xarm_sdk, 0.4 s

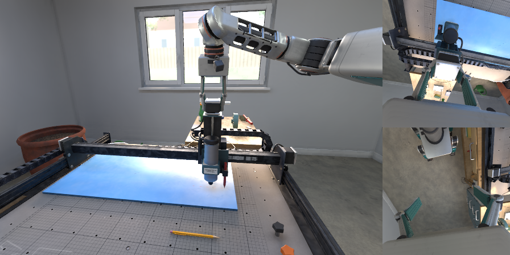R 417 42 1224, 0 0 -100, 0 100 0, 144. L 419 714 1085, 27 0 -96, 0 100 0, 54. Camera -254 694 1209, 94 15 -30, 15 -99 -1
right.set_servo_cartesian([417.2, 42.5, 1223.5, -179.9, 0.0, 180.0])
right.set_gripper_position(849)
left.set_servo_cartesian([418.8, 714.1, 1085.3, 179.7, 15.4, 179.7])
left.set_gripper_position(321)

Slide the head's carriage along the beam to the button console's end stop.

right.set_servo_cartesian([416.8, 41.6, 1223.6, -180.0, 0.0, 180.0])
right.set_gripper_position(850)
left.set_servo_cartesian([417.8, 706.3, 1085.3, 180.0, 14.9, 179.3])
left.set_gripper_position(264)
